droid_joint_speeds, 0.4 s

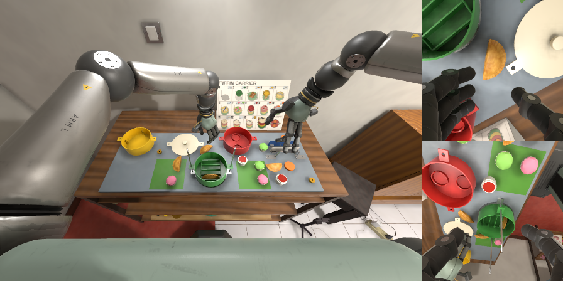R joints 125 56 -123 108 -63 32 -50, 505 -247 283, -3 38 -92, -97 -24 -7, 70, tips 0 -45 145, 23 102 129, 0 43 147, -23 103 129. L joints 101 1 -122 68 -64 21 30, 604 21 133, -1 1 -100, 63 78 1, 44, tips 0 32 145, 23 -30 147, 0 -29 146, -23 -29 147. Torso joints 801. Base. Head 0 52. Camera 131 -3 700, 61 0 -79, 0 -100 0

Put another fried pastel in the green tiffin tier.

[0.00, 0.00, 0.00, 0.01, 0.00, 0.00, 0.00, 0.45, 0.000, 0.000, 0.000, 0.000, 0.000, 0.000, 0.000, 0.000, 0.000, 0.000, 0.000, 0.000, -0.21, -0.05, -0.07, -0.14, 0.11, -0.11, -0.04, 0.66, 0.000, 0.000, 0.000, 0.000, 0.000, 0.000, 0.000, -0.005, 0.000, 0.000, -0.004, 0.000, 0.000, 0.000, 0.000, 0.000, 0.00, 0.00]
